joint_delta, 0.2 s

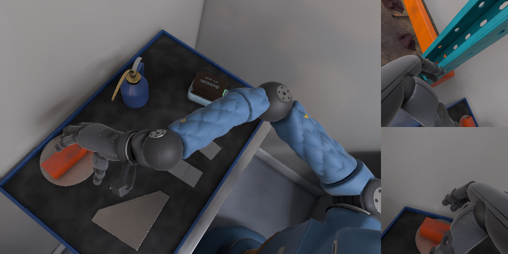R joints 115 12 -82 82 57 -68 90, 666 71 145, 26 44 -86, 97 -11 23, 90, tips 17 -7 123, 28 99 125, 6 100 125, -17 100 121. L joints 33 120 42 132 -77 81 -19, 393 284 328, 81 -48 -32, -36 -86 37, 96, tips 17 13 122, 29 -106 124, 6 -107 125, -18 -107 121. Torso joints 245. Camera 425 119 739, 15 -40 -90, -81 -57 12

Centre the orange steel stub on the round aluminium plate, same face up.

R510510511545504467523501t500500500i500500500m500501500r500499500
